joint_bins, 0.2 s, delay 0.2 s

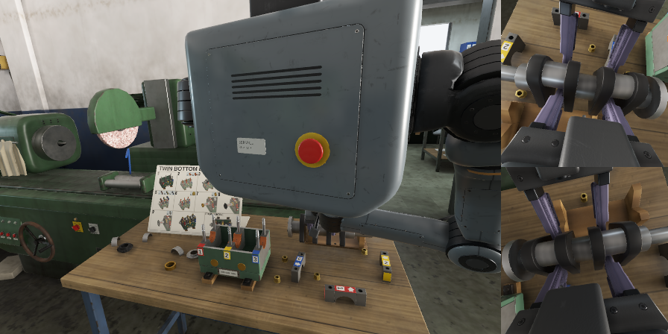R joints 28 14 -88 109 49 -87 26, 367 61 911, 52 12 -85, 25 -97 2, 62. L joints 81 3 -125 52 -75 51 -30, 425 77 904, -63 -17 -75, -26 97 -1, 62. Torso joints 510. Base. Camera -423 -168 1370, 81 51 -28, 52 -85 -5

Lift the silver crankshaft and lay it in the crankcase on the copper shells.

117 126 140 123 123 133 121 142 125 118 109 115 136 148 125 141 128 128 128 128
